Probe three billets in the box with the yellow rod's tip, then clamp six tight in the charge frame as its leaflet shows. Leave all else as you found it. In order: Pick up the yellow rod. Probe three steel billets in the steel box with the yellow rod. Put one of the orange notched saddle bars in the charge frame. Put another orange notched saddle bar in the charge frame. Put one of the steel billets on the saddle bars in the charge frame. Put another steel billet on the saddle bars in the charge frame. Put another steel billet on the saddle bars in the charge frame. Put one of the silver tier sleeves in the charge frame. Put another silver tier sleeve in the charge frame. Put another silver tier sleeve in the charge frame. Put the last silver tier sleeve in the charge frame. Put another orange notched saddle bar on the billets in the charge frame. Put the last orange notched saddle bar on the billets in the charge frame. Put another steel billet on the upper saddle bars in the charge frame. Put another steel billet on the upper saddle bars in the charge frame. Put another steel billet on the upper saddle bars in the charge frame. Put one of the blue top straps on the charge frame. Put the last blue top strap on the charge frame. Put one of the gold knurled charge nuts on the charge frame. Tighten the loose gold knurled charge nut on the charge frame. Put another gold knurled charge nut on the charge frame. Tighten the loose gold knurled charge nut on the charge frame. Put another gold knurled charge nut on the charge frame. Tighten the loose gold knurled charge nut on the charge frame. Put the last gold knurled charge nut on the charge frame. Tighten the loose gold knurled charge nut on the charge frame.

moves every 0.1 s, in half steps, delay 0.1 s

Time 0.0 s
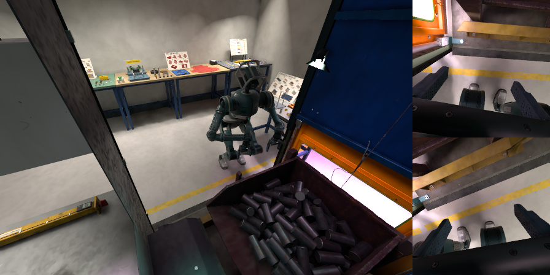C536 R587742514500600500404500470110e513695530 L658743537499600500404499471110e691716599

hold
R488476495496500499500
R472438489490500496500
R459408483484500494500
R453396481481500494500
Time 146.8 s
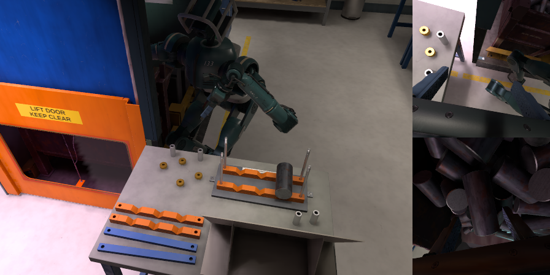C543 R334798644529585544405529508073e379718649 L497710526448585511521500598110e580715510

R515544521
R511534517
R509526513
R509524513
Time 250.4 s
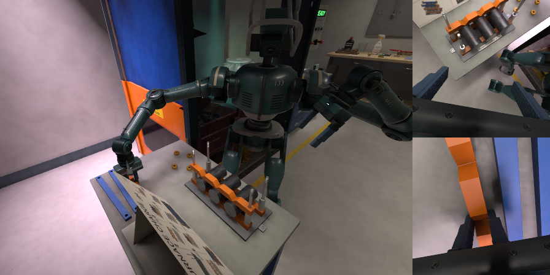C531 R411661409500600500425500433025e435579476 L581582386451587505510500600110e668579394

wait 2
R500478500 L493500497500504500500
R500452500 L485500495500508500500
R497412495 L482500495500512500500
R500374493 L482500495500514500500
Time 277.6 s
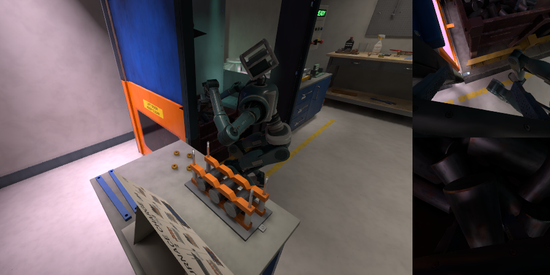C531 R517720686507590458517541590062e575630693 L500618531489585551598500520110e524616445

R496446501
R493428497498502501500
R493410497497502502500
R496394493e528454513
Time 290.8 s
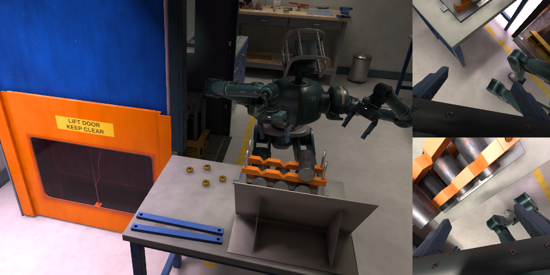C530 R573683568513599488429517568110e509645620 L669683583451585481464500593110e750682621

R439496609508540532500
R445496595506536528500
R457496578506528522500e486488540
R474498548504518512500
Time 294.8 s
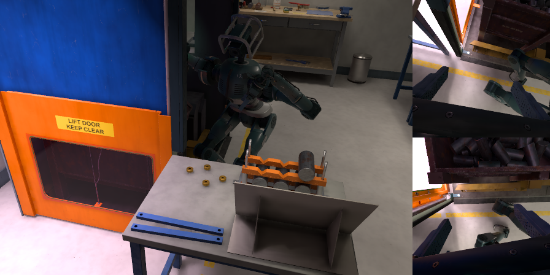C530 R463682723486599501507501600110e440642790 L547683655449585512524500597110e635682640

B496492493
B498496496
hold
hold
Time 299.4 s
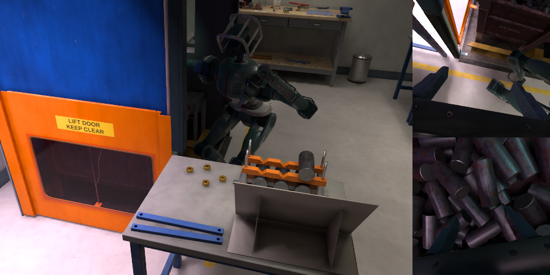C530 R378771809462592495548524584078e458685842 L545683657449585513525500597110e633682641

R478562540498498512500e462478470
R486532522500498508500
R494510506500500504500
R498500500
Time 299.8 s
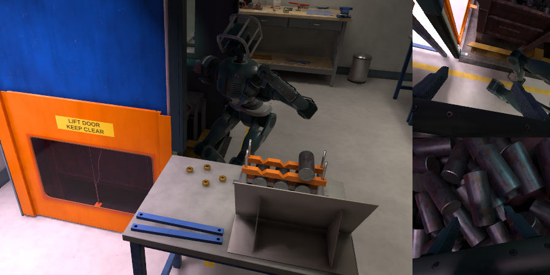C530 R375780815457590494546527585078e453682838 L545683657449585513525500597110e633682641

hold
R496506500500500500492
R482532494502502502500
R468560488504504504500
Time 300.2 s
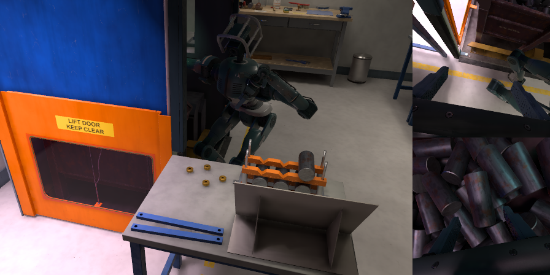C530 R373782814456590495546527584070e450682835 L545683657449585513525500597110e633682641

R466570488502504502500e437524415 Le500500502
R470560496e461542434
R478548500500502500500e480546458 Le500500500
R482540500
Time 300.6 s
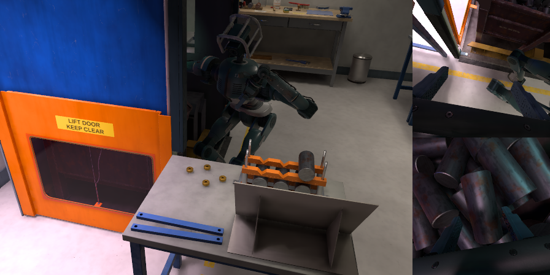C530 R367794812455589496548528584070e441689821 L545683657449585513525501597110e633681641

R486534500
R486524502
R486524502502500500500
R486526502
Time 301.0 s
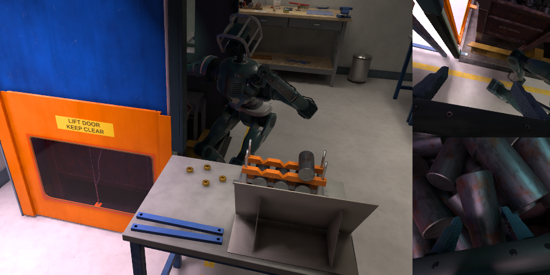C530 R364801812455589497548527584070e440697816 L545683657449585513525500597110e633682641

R486524500
R490524500
R494514500
hold
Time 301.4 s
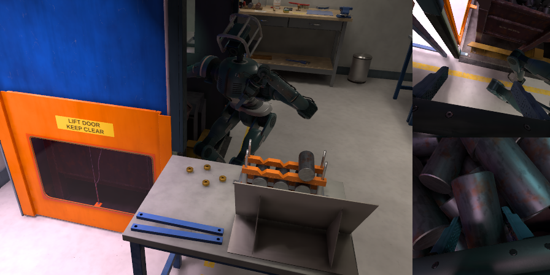C530 R362805812455589497548527584070e441704813 L545683657449585513525500597110e633682641

R500502500
R500502500500500502460
R500502500500500502460
R500502500500500500460
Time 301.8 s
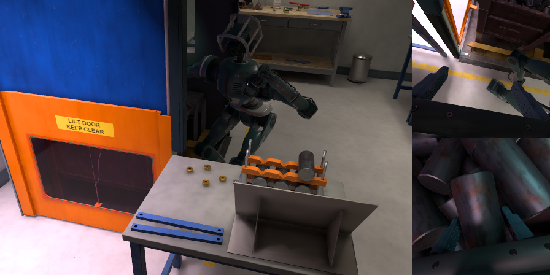C530 R362805812454589497548527584070e441704813 L545683657449585513525500597110e633682641

hold
hold
R500500498498500500460
R500500498498500500490
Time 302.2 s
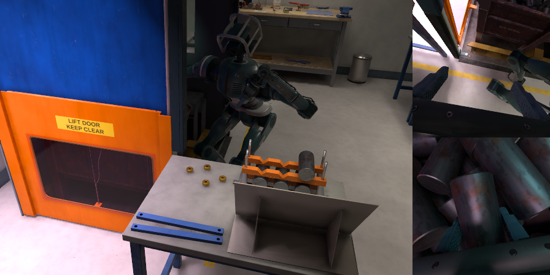C530 R362806812455589497548527584062e441704812 L545683657449585513525500597110e633682641

R500500498500500500490
R500500498500500500490
hold
hold
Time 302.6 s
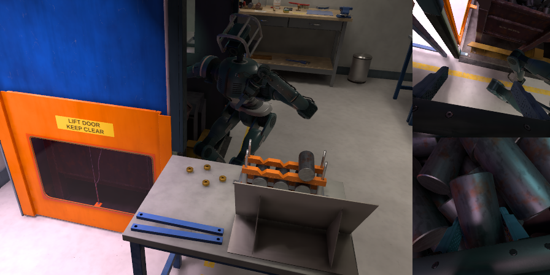C530 R362806812455589497548527584062e441704813 L545683657449585513525500597110e633682641

hold
hold
hold
R500492496
R502484496
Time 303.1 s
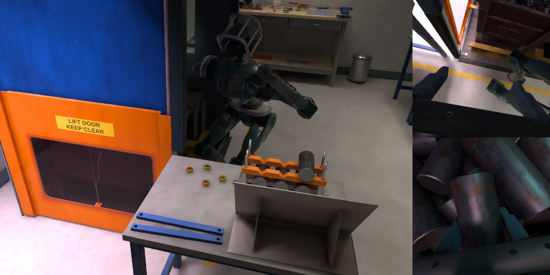C530 R362806812455589497548526584062e440703813 L545683657449585513525500597110e633682641

R502474494
R502462496
R498452498
R492444504
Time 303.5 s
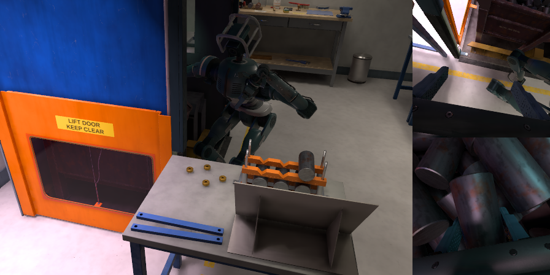C530 R364804810458591497548525584062e440699814 L544683657449585513525500597110e633682641

R488442512
R494426510
R498430506
R498438504
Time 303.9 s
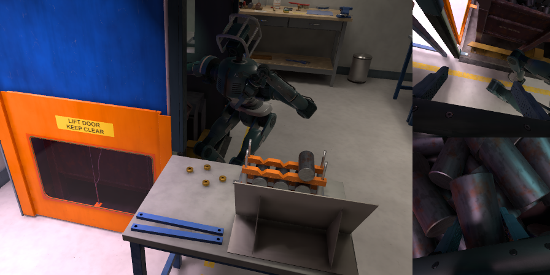C530 R364795811456590498548526584062e440690819 L545683657449585513525500597110e633682641

R498444502498500504500
R496436500
R494434502
R496444500
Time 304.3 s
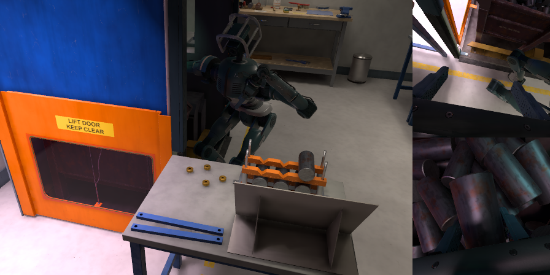C530 R364787811456590497548526584062e442685824 L545683657449585513525500597110e633682641

R498460498
hold
R500478500
hold
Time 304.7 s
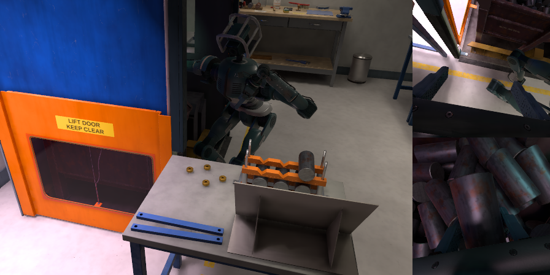C530 R364785811455589497548527584062e443684826 L544683657449585513525500597110e633682641

R500476502
R502464498500498502500
R504450496
R508432492502496500500
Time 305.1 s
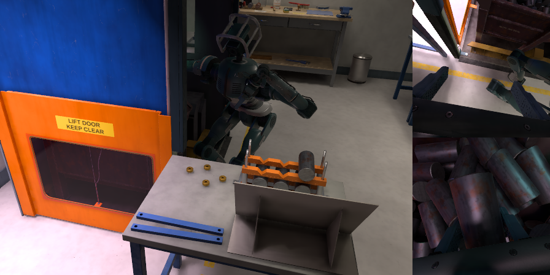C530 R364782811456590497547526584062e444683828 L544683657449585513525500597110e633682641

R510416488502492500500
R516398482504490500500
R522386474506488500500
R530382462506482498500
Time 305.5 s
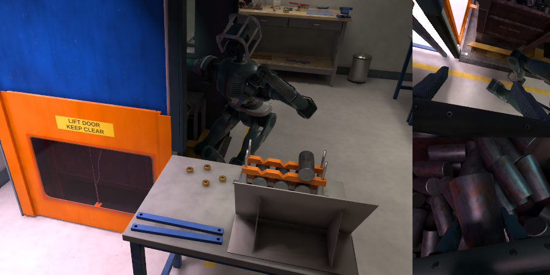C530 R368767809458591498542522588062e451679836 L544683657449585513525500597110e633682641

R538384454508480496500
R547388448510478496500e530496528
R553392443510476496500e524502520
R557398437510474498500
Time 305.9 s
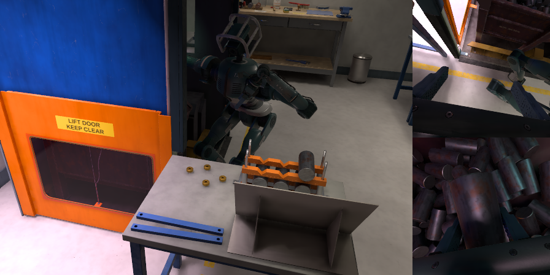C530 R377748800463593498528514595062e458677843 L544683657449585513525500597110e633682641

R561404433510474498500
R563408431512474498500
R567412429512474498500
R569416427512474498500
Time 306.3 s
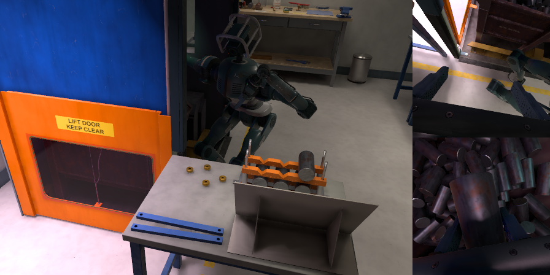C530 R388735789465594499513506599061e460677844 L544683657449585513525500597110e632682641

R573422425514472498500
R573424425514472500500
R575428423514474500500
R575430423512474502500
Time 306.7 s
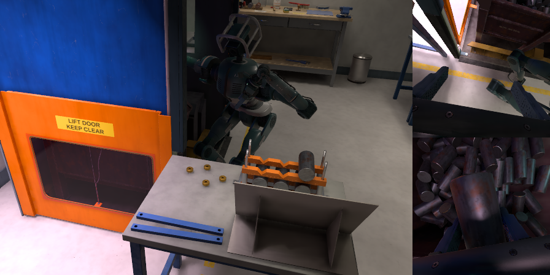C530 R404722773467594503493494600061e455677839 L545683657449585513525500597110e632682641

R575432423512474502500
R577434425512474502500
R579438423514474502500
R581440421514474504500e443498417
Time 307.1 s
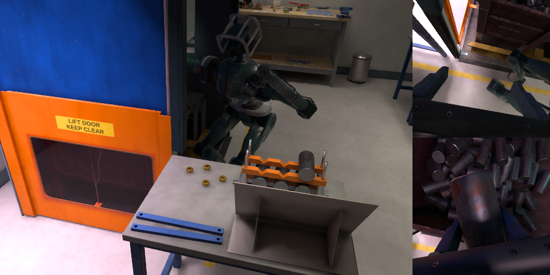C530 R419712758466594506475485596061e445677828 L545683657449585513525500597110e632682641

R579442421512476504500e443486403
R577444425512476504500e449474395
R577446425514476504500e457452392
R579446425514474506500e469432390
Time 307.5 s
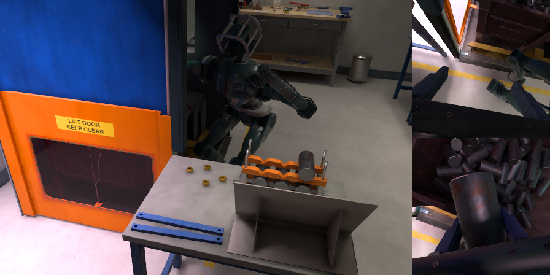C530 R434705742463593508460477589062e434673808 L545683657449585513525500597110e633682641

R581444425512474506500e483418388
R581448423512476506500e495414388
R581450423512476508500e511404388
R581452423512476510500e529396390
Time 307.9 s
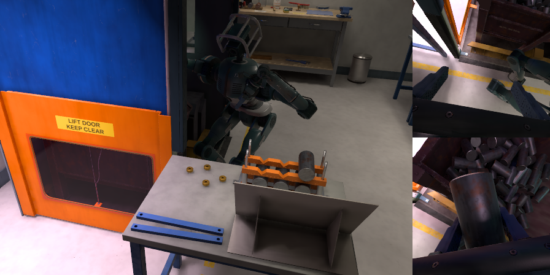C530 R450698727459591509447468579062e433657785 L545683657449585513525500597110e632682641

R581450423512476510500e549388394
R579452425512478510500e567390403
R577452427510478510500e581396413
R571454435510480510500e585410427
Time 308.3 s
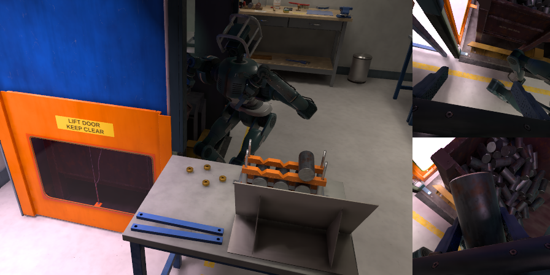C530 R466692711453588509437459567062e445636765 L545683657449585513525500597110e632682641

R563456443508482508500e579432437
R548464456506486508500e556462453
R534468468504490506500e536480464
R518474486e520490482
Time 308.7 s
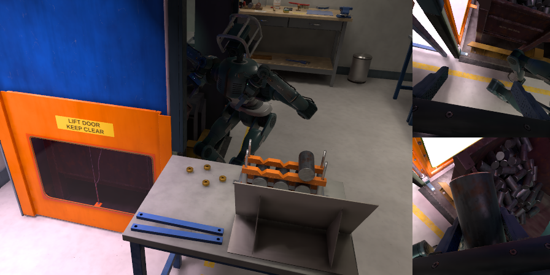C530 R476688701449586508432454558062e457627754 L545683657449585513525500597110e633682641

R508478496e512492496
Re508494500
Re506492500
Re506492500
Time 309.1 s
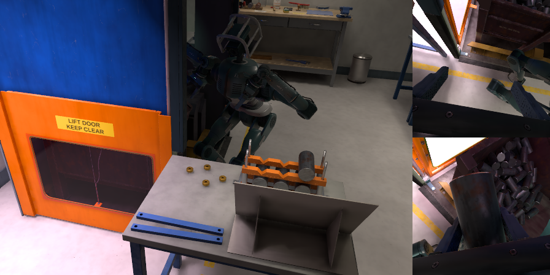C530 R476688700448585508432454557062e457627753 L545683657449585513525500597110e633682641

Re506494502
Re506494502
R506480502e506492502
Re506492502
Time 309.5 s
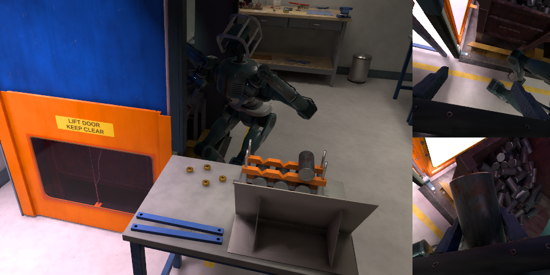C530 R476688700448585508432454557062e457627753 L545683657449585513525500597110e633682641

R506480502e506492502
Re506494502
Re506494502
Re506494502
Re506492502
Re506492502
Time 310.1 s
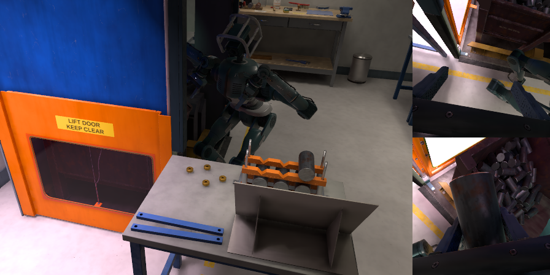C530 R476688700448585508432454557062e457627753 L545683657449585513525500597110e633682641

Re506492502 B500501501
Re506494502 B502503504
Re506494502 B506507509
Re506492500 B509512515
Re506492500 B512517521
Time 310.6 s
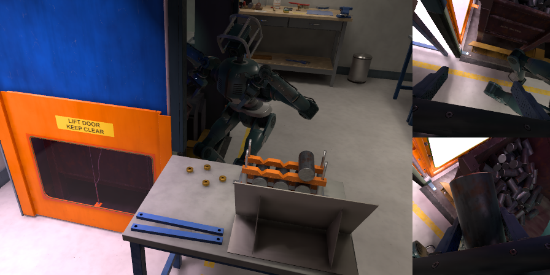C530 R478688697448585507431454556062e458627750 L547683654449585512524500597110e634682640

Re506494500 B515521526
Re508494502 B518525530
R506482500502500502500e508492502 B519528533
Re506492502 B521531537
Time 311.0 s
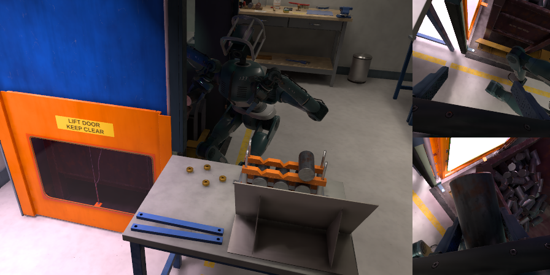C530 R487688677448585503426453549062e463627726 L560683641448585507514500599110e649682634

Re506492502 B523534541
B525536544
B526538546
B527539547
